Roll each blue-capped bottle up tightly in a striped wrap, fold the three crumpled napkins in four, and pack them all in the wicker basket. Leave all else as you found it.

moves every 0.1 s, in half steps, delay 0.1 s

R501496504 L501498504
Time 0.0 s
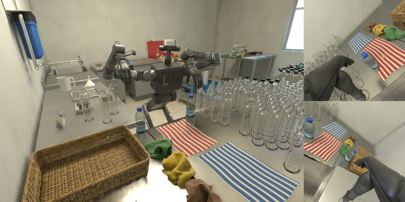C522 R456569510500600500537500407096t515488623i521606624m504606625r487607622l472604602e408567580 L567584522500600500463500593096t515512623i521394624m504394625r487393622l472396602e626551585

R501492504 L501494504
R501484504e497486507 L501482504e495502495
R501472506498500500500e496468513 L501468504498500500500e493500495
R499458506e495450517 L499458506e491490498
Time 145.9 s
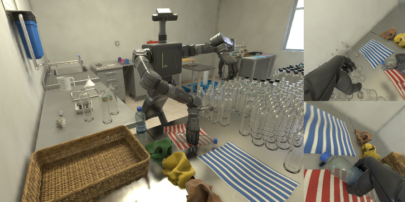C522 R557644445499600497479497402050t515514624i521579625m504578625r487579621l473580609e495556463 L603559479500600500462500593045t515483624i521423625m504423625r487423621l472421610e640523566

Rt502531493i500484498m501485497l500498500
Rr501494499
Ri500484497l500498500
Rt500531492l500498500
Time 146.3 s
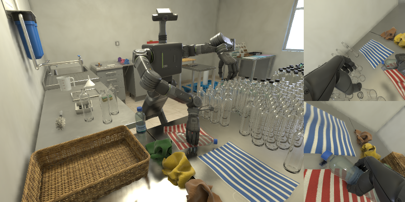C522 R557644445499600497479496402047t516516624i521579626m504578626r487578622l473579609e495556463 L603559479500600500462500593045t515483624i521423625m504423625r487423621l472421610e640523566

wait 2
R500482500500498500500
R501470496498496500500
R504456489496494501500t499532492i500486498m500487497l501498500
R507456484496490501500
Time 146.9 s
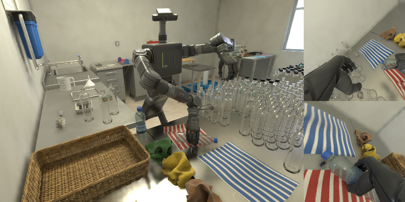C522 R557642444499600496481496402047t516515624i521578625m504577626r488578621l473578609e494555463 L603560478500600500462500593045t515483624i521423625m504423625r487423621l472421610e640523566

R514462479496484501500
R519478474496480501500e499482496
R524490469496478499500e506488499
R528494468496476499500e508492500
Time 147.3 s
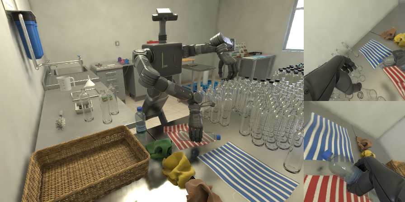C522 R560636440499600494490494401047t516515624i521578625m504577626r488578621l473577609e493551461 L603559479500600500462500593045t515483624i521423625m504423625r487423621l472421610e640523566

R529494470498476500500e508496500
R529492470496478501500e513498502
R530492467496478499500e511498502
R530492467496478499500t498532491e511498502
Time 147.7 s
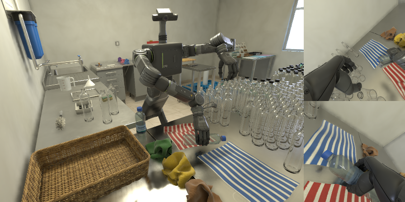C522 R566637433500600492507492401047t516515624i521578625m504577626r488578621l473577609e495550462 L603560478500600500462500593045t515483624i521423625m504423625r487423621l472421610e640523566

R530494465498476498500e513500502
R532492465498476498500e517500503
R531490463496478499500e517500505
R529492463496480499500e517504505
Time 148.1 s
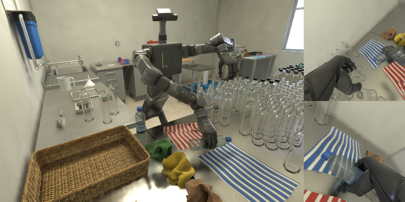C522 R572637426502600490523490403047t516515624i521578625m504577626r488578621l473577609e497550462 L603559478500600500462500593045t515483624i521423625m504423625r487423621l472421610e640523566

R525498464498482498500e520508506
R525500462498482498500e522512508
R523504461496484499500e527518511
R519512463496486499500t497532492m501487496l501498500e529522514
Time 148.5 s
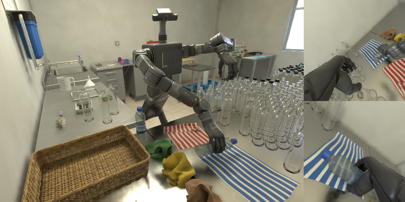C522 R578637418504599489535488407047t516515624i521578625m504577626r488578621l473577609e501551463 L603559478500600500462500593045t515483624i521423625m504423625r487423621l472421610e640523566

R516514470498490498500
R514512477498492498500
R508506488
hold
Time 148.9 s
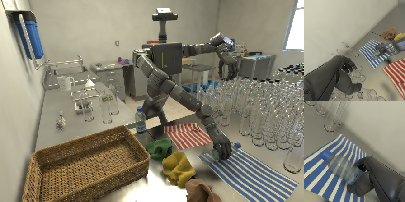C522 R582641411506599488543487411047t515515624i521578625m504577626r488578621l473578609e506556466 L603560478500600500462500593045t515483624i521423625m504423625r487423621l472421610e640523566

hold
hold
hold
R498502502
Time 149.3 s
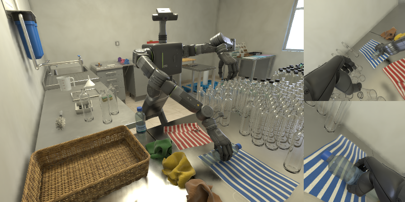C522 R582642410506599488543486411048t515515624i521578625m504577626r488578621l473578609e507556467 L603559479500600500462500593045t515483624i521423625m504423625r487423621l472421610e640523566

R498510502
R499512504
R498508502t499525495i500490498m500490497r500496500l500499500
Rt499509499i500497499m500497499r500499500
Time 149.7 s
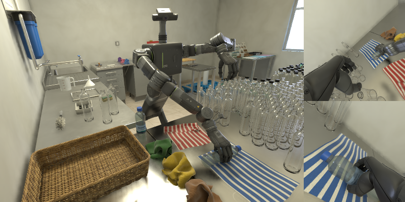C522 R582644410506599487543486411047t515515624i521578625m504577625r488578621l474578609e507558468 L603559479500600500462500593045t515483624i521423625m504423625r487423621l472421610e640523566

R497504505t500499500i500501500m500501500r500501500l500501500
Rt500499500i500501500m500501500r500502500l500501500
Rt500498500i500502500m500502500r500502500l500502500
Rt500498500i500502500m500502500r500503500l500503500
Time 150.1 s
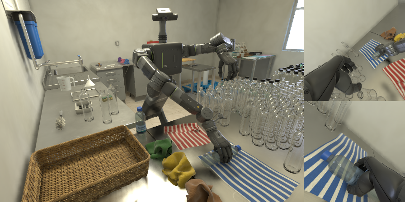C522 R582645410506599487543486411051t515513624i521579625m504578625r488579622l474579609e508559468 L604559479500600500462500593045t515483624i521423625m504423625r487423621l472421610e640523566

Rt500494500i500505500m500505500r500506500l500504500
Rt500494500i500506500m500506500r500506500l500507500
Rt500496500i500504500l499506500
Rt500499500r500501500
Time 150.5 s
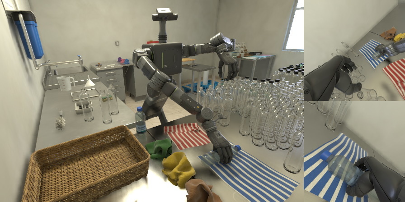C522 R582645410506599487543486411063t515507624i521585625m504584625r487586622l473586609e508559468 L603559479500600500462500593045t515483624i521423625m504423625r487423621l472421610e640523566

Rt500499500i500502500m500503500r500502500l499503500
Rt500493500i500508500m500508500r500508500l500506499
Rt500491500i500510500m500510500r500510500l500506498
Rl500506498
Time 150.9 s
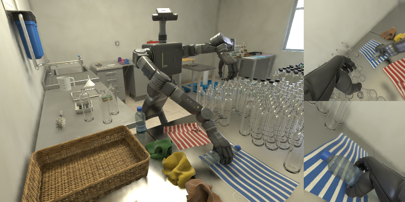C522 R582645410506599487543486411073t515503625i521591625m504591625r487591622l472593608e508559468 L603559479500600500462500593045t515483624i521423625m504423625r487423621l472421610e640523566

hold
hold
hold
hold
R498486502
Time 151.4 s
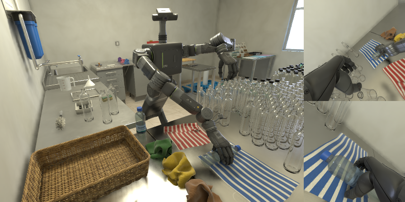C522 R582645410506599487543486411083t515498624i521596625m504596625r487596622l472597606e508559468 L603559479500600500462500593045t515483624i521423625m504423625r487423621l472421610e640523566

R498474502
R498456502
R499448504
R496436503500502500500e484454481
